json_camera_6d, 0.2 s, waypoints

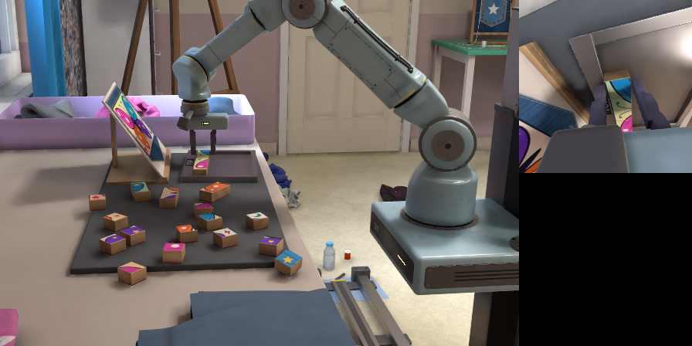R -153 -57 1655, -1 95 30, 100 0 3, 35. Camera 482, 1 -96 -30
{"arm": {"position": [-0.153, -0.057, 1.655], "rotation": [-0.026, -0.301, 0.953, 1.000, 0.000, 0.027], "gripper": 0.035}}

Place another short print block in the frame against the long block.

{"arm": {"position": [-0.154, -0.068, 1.651], "rotation": [-0.030, -0.301, 0.953, 1.000, -0.001, 0.031], "gripper": 0.035}}
